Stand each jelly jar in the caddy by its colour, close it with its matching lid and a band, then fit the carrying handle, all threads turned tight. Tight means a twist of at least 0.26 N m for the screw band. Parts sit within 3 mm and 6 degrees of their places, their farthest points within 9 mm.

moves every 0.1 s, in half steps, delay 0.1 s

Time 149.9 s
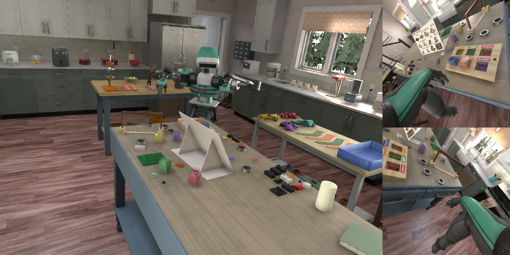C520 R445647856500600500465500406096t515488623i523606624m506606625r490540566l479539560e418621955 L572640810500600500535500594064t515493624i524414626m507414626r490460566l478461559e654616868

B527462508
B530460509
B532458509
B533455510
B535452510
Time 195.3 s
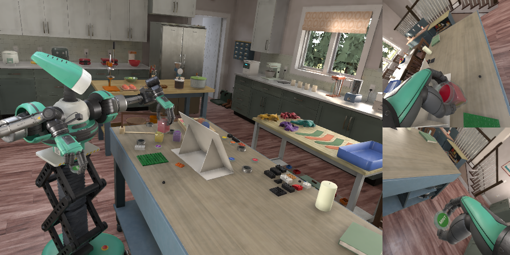C520 R394639486500600500583500444043t515517624i524577626m507574625r490543556l478542551e295620483 L469624598500600500417500555050t515487625i524422626m506422626r490457556l478459551e436614687

hold
Lt502468493i499515498m500516496
Lt502467493i499516498 B496501500
B490504500
Lt501469493 B483506500
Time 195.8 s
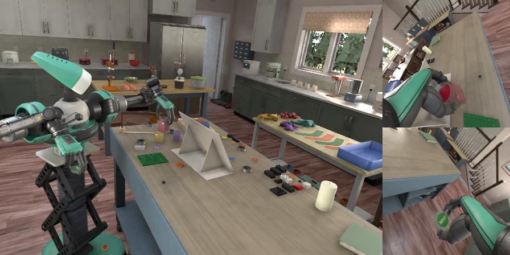C520 R394639486500600500583500444043t515517624i524577625m507574625r490543556l478542551e295620483 L469624598500600500417500555050t516487625i524422626m506422626r490457556l478459551e436614687

Lt501471494i499514498m499515496 B477509500
Lt501473495i499513498m499514496 B470511500
Lt501475495m500513496 B464513500
Lt501476496i499512498m500513497 B459515500
Lm500512497 B454517500
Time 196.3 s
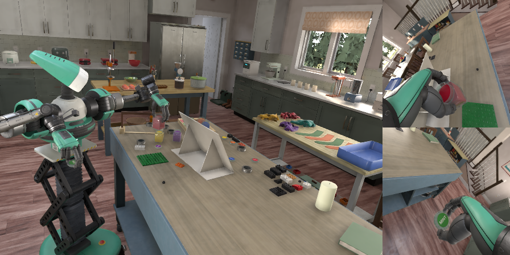C520 R385639499500600500583500444043t515517624i524577626m507574625r490543556l478542551e287620494 L460624611500600500417500555050t515487625i524422626m506422626r490457556l478459551e428614698

B449519499
B444520499
L496496505t501474495 B441522500
Lt501473495m499513496 B438523500
Li499513498 B435524500
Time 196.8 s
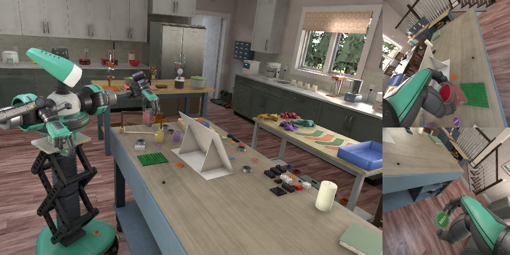C520 R368639523500600500583500444043t515517624i524577625m507574625r490543556l478542551e270620517 L443624635500600500417500555050t515487625i524422626m506422626r490457556l478459551e412614721

Lt502472494m500514496 B433524499
Lt502471494 B432525500
B432525500
B432525500
B433525499
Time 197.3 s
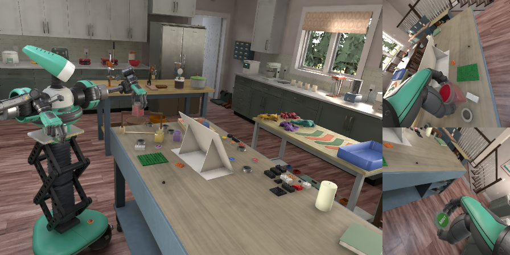C520 R346639553500600500583500444043t515517624i524577625m507574625r490543556l478542551e249620547 L421624665500600500417500555050t515487625i524422626m507422626r490457556l478459551e391614751

Lt501472494m499514496 B435524499
B438523500
B441522500
B444521500
Lt502473495 B448519500
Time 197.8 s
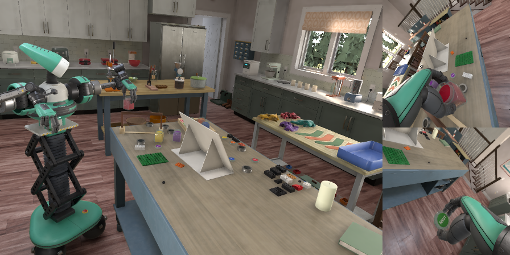C520 R324639584500600500583500444043t515517624i524577625m507574625r490543556l478542551e225620581 L400624695500600500417500556050t515487624i524422626m506422626r490457556l478459551e367614784

B452517500
B458515500
B463514499
B470511500
B476509500
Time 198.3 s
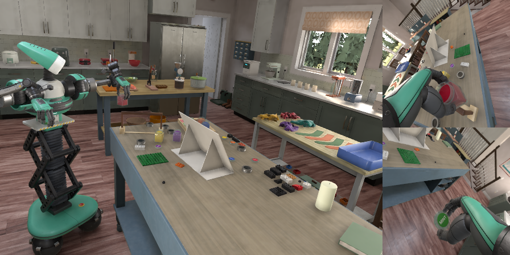C520 R311638602500600500583499444043t515517624i524577625m507574625r490543556l478542551e212620599 L386623713500600500417500556050t515487624i524422626m506422626r490457556l478459551e354614802

Lt501474496i499512498m500513497 B483506500
B489504500
hold
Lt502473495
hold
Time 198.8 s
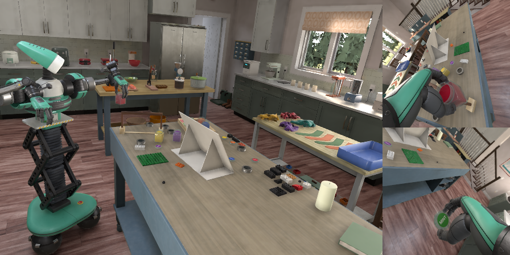C520 R308638606500600500583499444043t515517624i524577625m507574625r490543556l478542551e209620603 L383623718500600500417500556050t515488625i524422626m507422626r490457556l478459551e351614807

Lt502472494i499513498m499514496
Lt502470494i499514498m499515496
Lt503469493i499515497
hold
Lt502471494i499514498
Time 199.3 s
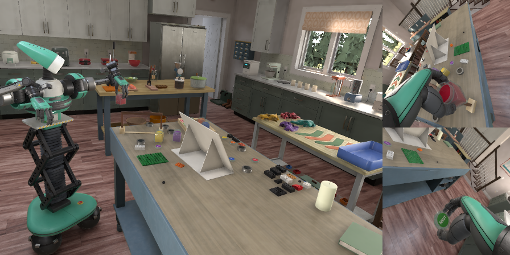C520 R308639606500600500583500444043t515517624i524577625m507574625r490543556l478542551e209620603 L384624717500600500417500556050t515487625i524422626m506422626r490457556l478459551e351614806

hold
Lt502472495m499514496
Lt502474495i499513498
Lt502475495m500513496 B500501500
Li499512498 B499505500
Lt501476496 B498510500
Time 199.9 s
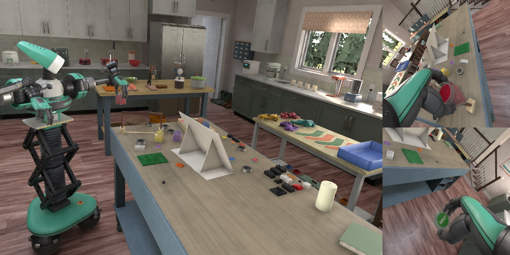C520 R308639606500600500583500444043t515517624i524577625m507574625r490543556l478542551e209620603 L384624717500600500417500556050t515487625i524422626m506422626r490457556l478459551e351614807

Lt501474496 B497516500
Lt502472495i498513498m499514497 B496522500
B495527500
Lt502469493i498514497m499515496 B494531500
Li499515497 B494535500
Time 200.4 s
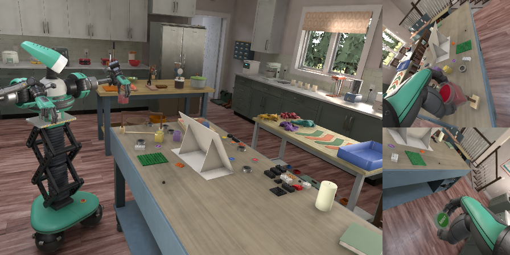C520 R312639614500600500583500444043t515517624i524577625m507574625r490543556l478542551e212620611 L387624725500600500417500556050t515488625i524422626m506422626r490457556l478459551e355614815

B493540500
B492544500
Lt501471494i499514498 B491547500
Lt501472495m500514496 B491550500
Lt501474495i499513498 B491553500
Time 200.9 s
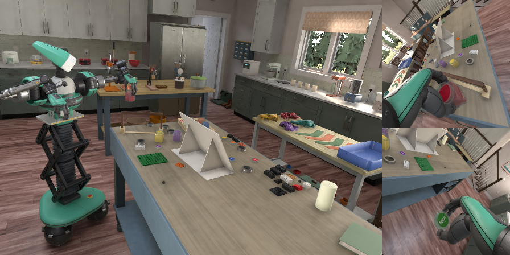C520 R320639633500600500583500444043t515517624i524577625m507574625r490543556l478542551e221620631 L396624744500600500417500556050t515487625i524422625m506422626r490457556l478459551e363614834

Lt501475495i499512498m500513496 B490555500
Lt501476496i499511498m499512497 B490557500
Lt501477496 B489558500
Lt501476496 B489559500
Lt501474495i499512498m500513496 B489559500
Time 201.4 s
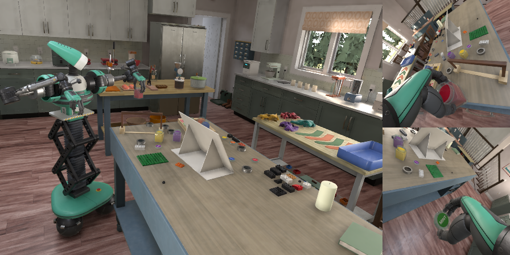C520 R334639662500600500583500444043t515517624i524577625m507574625r490543556l478542551e235620663 L409624774500600500417500556050t515488625i524422625m506422626r490457556l478459551e378614866

Lt501473495i499513498 B490558500
Lt501472494m500514496 B490557500
B490556500
B490555500
B491553500
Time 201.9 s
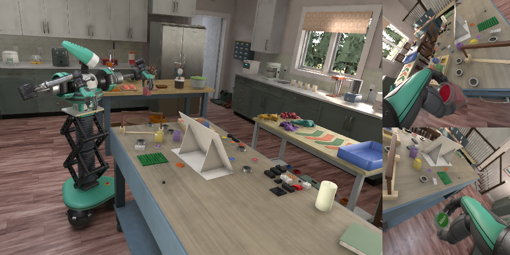C520 R346639690500600500583500444043t515517624i524577625m507574625r490543556l478542551e248620690 L421624801500600500417500556050t515487625i524422625m506422626r490457556l478459551e390614893

B491550500
B491546500
Lt502473495 B492542500
B493539500
B494535500
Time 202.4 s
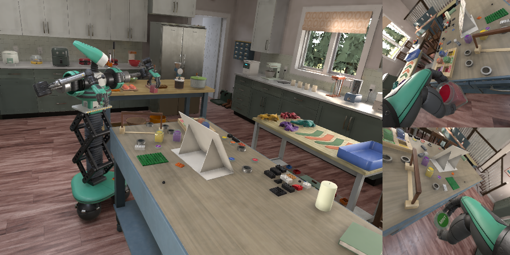C520 R355638711500600500583500444043t515517624i524577625m507574625r490543556l478542551e256620708 L431624822500600500417500556050t515487624i524422625m506422626r490457556l478459551e398614911

B495530500
B496524500
B496520500
B497515500
Lt502474495i499512498m499513496 B498509500
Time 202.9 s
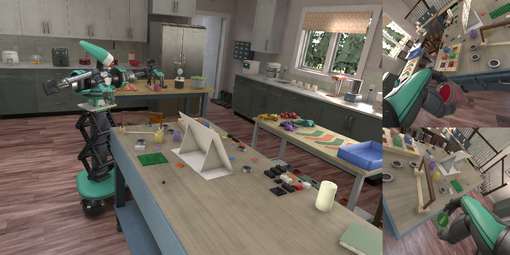C520 R362639725500600500583500444043t515517624i524577625m507574625r490543556l478542551e262620723 L437624836500600500417500556050t515487624i524422625m506422626r490457556l478459551e405614926

hold
hold
hold
Lt501472495i499513498m500514496 B501501500
B505505500
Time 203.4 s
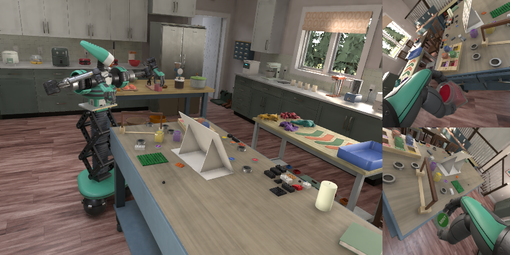C520 R362639726500600500583500444043t515517624i524577625m507574625r490543556l478542551e263620723 L437624837500600500417500556050t515487624i524422625m506422626r490457556l478459551e405614927

B511511500
B517517500
B522522500
B527527500
B532532500
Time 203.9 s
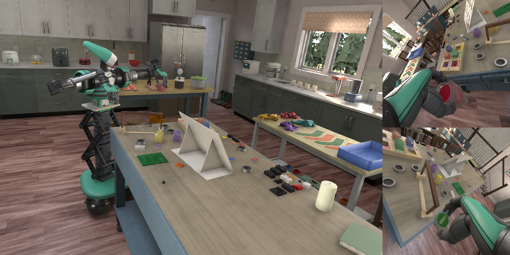C520 R372639728500600500583500444043t515517624i524577625m507574625r490543556l478542551e275620726 L448623839500600500417500556050t515488625i524422625m506422626r490457556l478459551e417614929

B536536500
B539539501
B542541501
B544543500
B546545500
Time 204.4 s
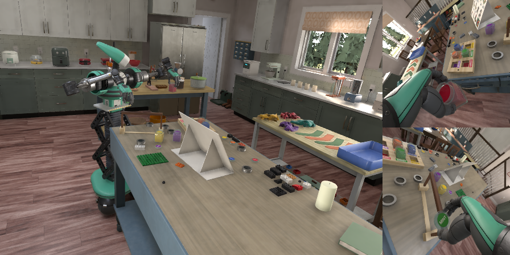C520 R396639732500600500583500444043t515517624i524577625m507574625r490543556l478542551e297620730 L472623844500600500417500555050t515488625i524422625m506422626r490457556l478459551e439614933

B546545500
B546545501
B544543500
B542542500
B540539500
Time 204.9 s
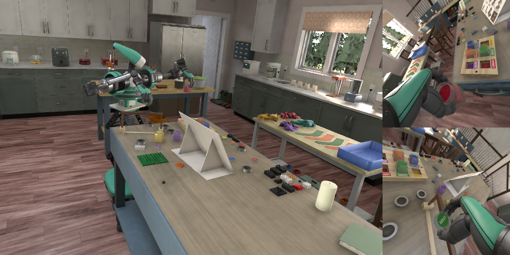C520 R432639739500600500583500444043t515517624i524577625m507574625r490543556l478542551e335620736 L507624850500600500417500555050t515488625i524422625m506422626r490457556l478459551e477614940

B537536501
B533532501
B528528500
B523523500
B517517500
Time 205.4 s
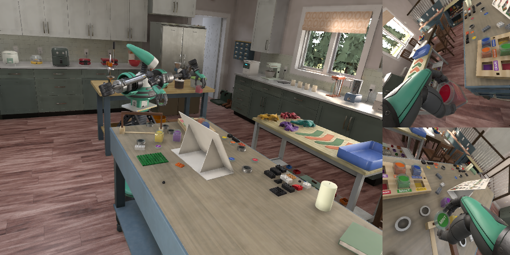C520 R455639743500600500583500444043t515517624i524577625m507574625r490543556l478542551e355620740 L530624855500600500417500555050t515488625i524422625m506422626r490457556l478459551e496614944

B511511500
B506506500
Lt503472494
hold
hold
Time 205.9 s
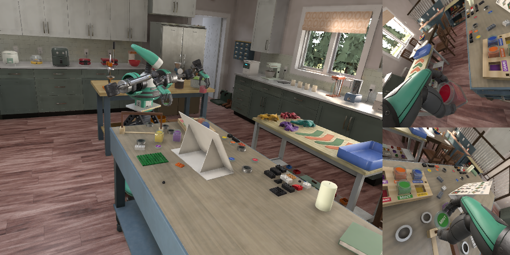C520 R462639744500600500583500444043t515517624i524577625m507574625r490543556l478542551e362620741 L537624856500600500417500555050t515487625i524422625m506422626r490457556l478459551e504614945

Lt502470494i499514498m499515496
hold
hold
Lt501472494m499514496
hold
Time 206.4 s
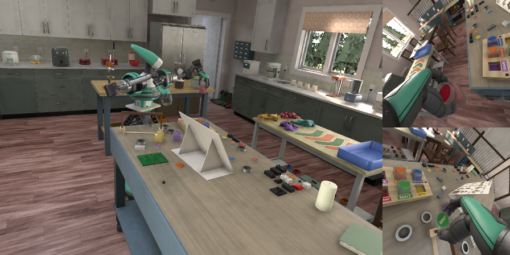C520 R462639744500600500583500444043t515517624i524577625m507574625r490543556l478542551e362620741 L537624856500600500417500555050t516487625i524422626m506422626r490457556l478459551e504614945

Lt501473495i499513498
hold
E496500
E481500
E454500
